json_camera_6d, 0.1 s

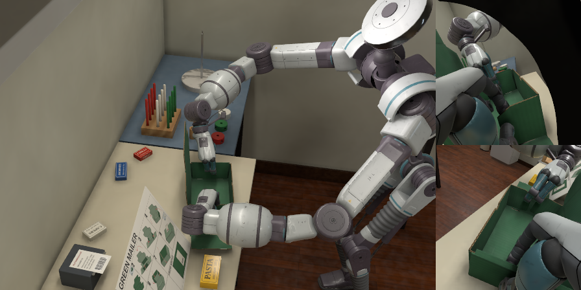R -19 103 2184, 18 74 65, 1 66 -75, 1, tips 19 40 153, 25 67 150, 10 56 74. L -8 246 2003, 24 47 85, 2 87 -49, 0, tips 26 -46 132, 30 -68 136, 9 -56 78. Base. Camera 2243, 3 -80 -60
{"right": {"position": [-0.019, 0.103, 2.184], "rotation": [0.984, -0.139, -0.114, 0.006, 0.659, -0.752], "gripper": 0.001, "thumb": [0.019, 0.040, 0.153], "index": [0.025, 0.067, 0.150], "middle": [0.010, 0.056, 0.074]}, "left": {"position": [-0.008, 0.246, 2.003], "rotation": [0.971, -0.134, -0.197, 0.020, 0.871, -0.491], "gripper": 0.000, "thumb": [0.026, -0.046, 0.132], "index": [0.030, -0.068, 0.136], "middle": [0.009, -0.056, 0.078]}, "base": [0.000, 0.000, 0.000]}

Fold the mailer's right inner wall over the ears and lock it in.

{"right": {"position": [-0.021, 0.119, 2.197], "rotation": [0.974, -0.173, -0.146, 0.000, 0.644, -0.765], "gripper": 0.000, "thumb": [0.023, 0.061, 0.147], "index": [0.025, 0.066, 0.150], "middle": [0.009, 0.056, 0.079]}, "left": {"position": [-0.012, 0.252, 2.008], "rotation": [0.968, -0.136, -0.209, 0.019, 0.875, -0.483], "gripper": 0.000, "thumb": [0.026, -0.058, 0.126], "index": [0.030, -0.052, 0.127], "middle": [0.009, -0.056, 0.079]}, "base": [0.000, 0.000, 0.000]}
